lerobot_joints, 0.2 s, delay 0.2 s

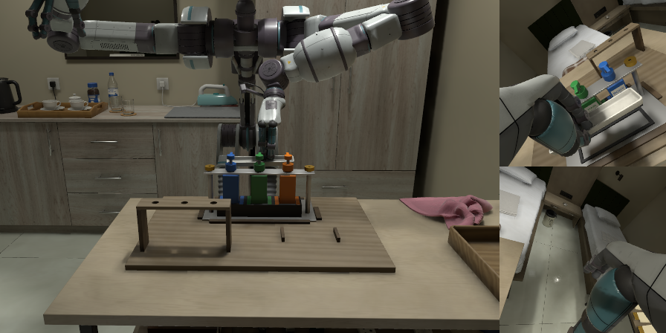R joints 110 88 -52 121 -103 99 -128, 532 -510 522, 0 0 -100, 91 -42 0, 119, tips 21 -14 152, 30 130 154, 6 130 155. L joints 126 41 -122 138 39 -76 109, 548 75 170, 5 1 -100, -100 1 -5, 0, tips 21 -50 152, 33 -68 154, 9 -68 154. Torso joints 486. Base. Camera 1794 46 535, -95 -2 -31, -2 100 0
{"right_j1.pos": 109.7, "right_j2.pos": 88.2, "right_j3.pos": -51.8, "right_j4.pos": 121.3, "right_j5.pos": -102.6, "right_j6.pos": 99.3, "right_j7.pos": -128.2, "right_grip.pos": 100, "right_thumb_x.pos": 21.4, "right_thumb_y.pos": -13.6, "right_thumb_z.pos": 151.9, "right_index_x.pos": 29.9, "right_index_y.pos": 129.6, "right_index_z.pos": 153.6, "right_middle_x.pos": 5.8, "right_middle_y.pos": 130.3, "right_middle_z.pos": 154.5, "left_j1.pos": 126.0, "left_j2.pos": 40.9, "left_j3.pos": -122.3, "left_j4.pos": 138.3, "left_j5.pos": 38.6, "left_j6.pos": -76.3, "left_j7.pos": 109.3, "left_grip.pos": 0, "left_thumb_x.pos": 21.4, "left_thumb_y.pos": -49.6, "left_thumb_z.pos": 152.3, "left_index_x.pos": 33.2, "left_index_y.pos": -67.8, "left_index_z.pos": 154.5, "left_middle_x.pos": 8.7, "left_middle_y.pos": -67.6, "left_middle_z.pos": 154.0, "t1.pos": 486.2, "forward.pos": 0.0, "left.pos": 0.0, "turn_left.pos": 0.0}

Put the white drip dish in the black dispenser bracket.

{"right_j1.pos": 109.7, "right_j2.pos": 88.3, "right_j3.pos": -51.8, "right_j4.pos": 121.3, "right_j5.pos": -102.5, "right_j6.pos": 99.3, "right_j7.pos": -128.2, "right_grip.pos": 100, "right_thumb_x.pos": 21.2, "right_thumb_y.pos": -13.5, "right_thumb_z.pos": 151.9, "right_index_x.pos": 30.0, "right_index_y.pos": 129.5, "right_index_z.pos": 153.6, "right_middle_x.pos": 5.7, "right_middle_y.pos": 130.2, "right_middle_z.pos": 154.5, "left_j1.pos": 116.1, "left_j2.pos": 38.4, "left_j3.pos": -126.5, "left_j4.pos": 131.2, "left_j5.pos": 27.0, "left_j6.pos": -73.2, "left_j7.pos": 112.7, "left_grip.pos": 0, "left_thumb_x.pos": 22.5, "left_thumb_y.pos": -64.6, "left_thumb_z.pos": 147.3, "left_index_x.pos": 31.9, "left_index_y.pos": -59.3, "left_index_z.pos": 151.5, "left_middle_x.pos": 8.0, "left_middle_y.pos": -61.0, "left_middle_z.pos": 150.8, "t1.pos": 486.2, "forward.pos": -0.1, "left.pos": 0.1, "turn_left.pos": 0.0}
